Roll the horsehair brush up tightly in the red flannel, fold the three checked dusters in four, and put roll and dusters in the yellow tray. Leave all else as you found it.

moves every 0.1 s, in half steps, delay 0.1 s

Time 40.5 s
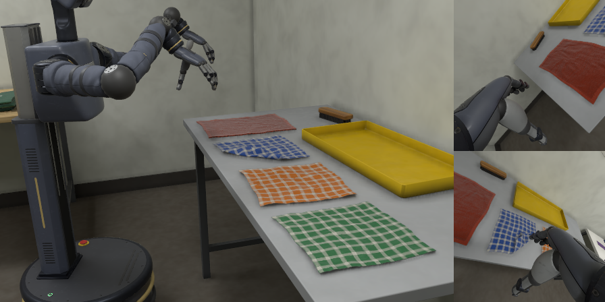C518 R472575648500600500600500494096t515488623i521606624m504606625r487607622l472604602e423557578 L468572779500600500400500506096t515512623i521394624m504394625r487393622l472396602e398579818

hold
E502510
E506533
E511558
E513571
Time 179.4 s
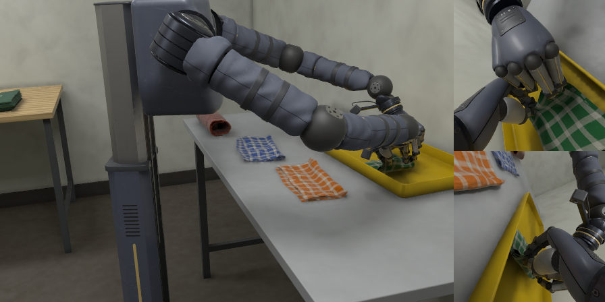C518 R610622570539585535467478592000t515540624i520556624m506553628r490543556l478542551e544567483 L627622575527596510472498596000t514460624i524451625m506450625r490457556l478458551e551557642

R510518461480502493500 L512516463490500497500
R505510476486502497500 L507510478494500496500
R501504490494500498500
L500502500498500500500
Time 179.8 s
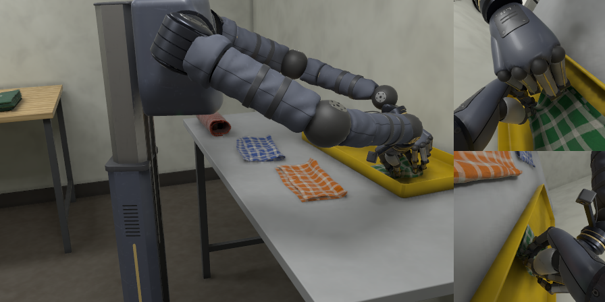C518 R613625563543587523466491594000t515540624i520556624m506553628r490543556l478542551e545565481 L629625568530595504472505596000t514460624i524452625m506450625r490457556l478458551e551559638

hold
hold
hold
hold
hold
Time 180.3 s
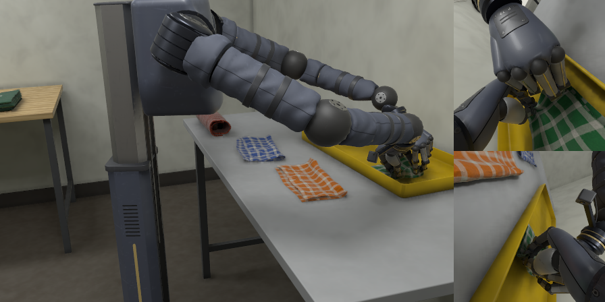C518 R613625563543587523466492594000t515540624i520556624m506553628r490543556l478542551e545565481 L629625568530595503472506596000t514460624i524452625m506450625r490457556l478458551e551559638

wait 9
R500500492m497476485 L502500496
R503498486t505532483i501488495m498483489r500499501l500500501 L503498490t505467483i496513494m499512492r500501501l500501501
R503494482t501503497i503508501m500506497r500499502l500500503 L505492486t502496497i501490502m500490500r500500503l500500503
R503486482t500473501i503525502m500528499r500496506l501498507 L505486486t501526501i502468502m501472501r500502505l501502507
R501470490t499465500i502530501m499531498r500498506l500498504 L504468492t502535501i503465500m501466501r500502508l501501504
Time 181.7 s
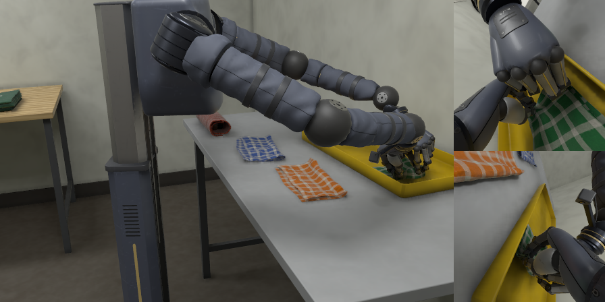C518 R613624560543587523466492594003t516541623i522560625m507557626r490542558l478541553e545564479 L630624566530595503472505596000t515459623i522445627m506445625r490457558l478459553e552559636

R500450496t500466500i501524500m499527499e509470480 L498450496t500535501i501472498m500473500
R492430500t500485499i500510499m499512499r500500502l500500502e510458469 L490428501t500516499r500501505l500500502
R476418505m500503500r500500502e508454462 L476418503t500504499i500496499r500500502
R438436509496504506500r500500502 L440434507500504506500m500499500
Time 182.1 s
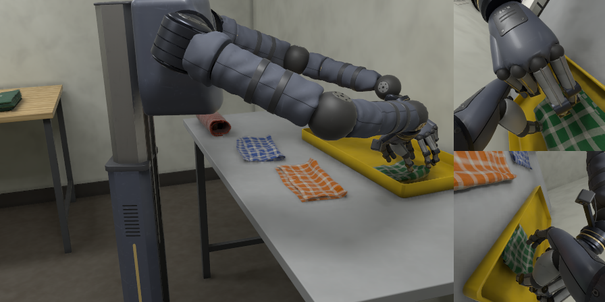C518 R612612559543587523466492594066t515506624i524587625m506587625r490540563l478540557e546556472 L629612565530595503472506596066t515494625i524413625m506414625r490460566l478460557e553552641

R401462513495506512500r500500502l501500501 L400462511501506512500i500501500
R381480518495508512500r500500502 L383480514499506514500l501501501e468480572
R375486520495508512500 L379488514499506516500
R373490521495508514500e495474474 L379492514499506516500
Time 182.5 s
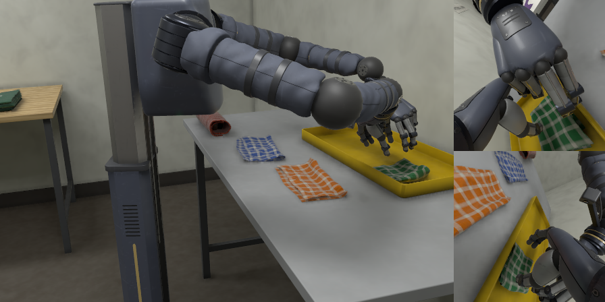C518 R590604562538591518471493596066t515506624i523587625m506587625r490540566l479540559e544549462 L608604568523597502475504597065t515493624i524413625m506413625r490460566l479461559e546548656

R375490518495508514500e497482484 L378494512499506516500
R377494518495508514500l500499501 L378496512499506516500
R381500518495508514500 L380504512499508516500
R393518516497506512500 L394520511501506512500
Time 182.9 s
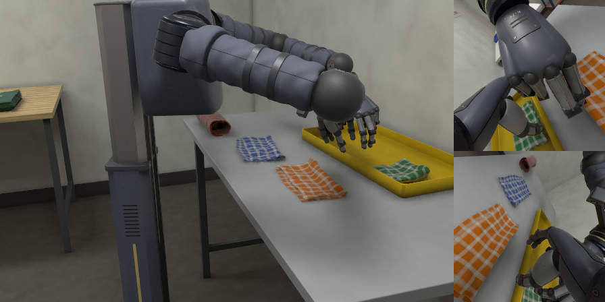C518 R563603566530595512478495597066t515506624i523587625m506587625r490540566l479539560e544548460 L581603570512599501479502598065t515493624i524413625m506413625r490460566l479461559e538547667

R411538513498504508500 L410538511500504508500
R438552509 L436554507
R462558506 L462558502
R476552503 L476552501500500502500
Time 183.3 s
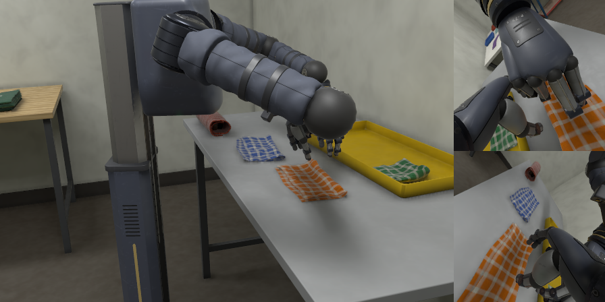C518 R545613569526596510480495598066t515506624i523587625m506587625r490540566l479539560e540559462 L563613573508600500482501598065t515493624i524413625m506413625r490460566l479461559e532552671

R484538501 L484538501
R492520500 L492520502
hold
hold
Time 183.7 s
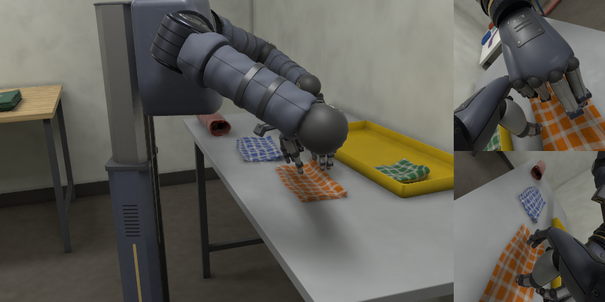C518 R543618569526596510480495598066t515506624i523587625m506587625r490540566l479539560e538562462 L561618573507600500482501598065t515493624i524413625m506413625r490460566l479461559e530554671

R500500500 L500500500
R500502500t500505500i500495500m500496500 L500504500t500495500i500504500m500504500
R500518506500504500500i500494500m500495500 L502518502500504500500i500505500m500505500
R503534512500510500500t500505500i500494500m500495500 L502532506500510500500t500495500i500505500m500505500e506500494
R503540514500510500500t500505500i500495500m500495500 L502540506500510500500t500495500i500505500m500505500
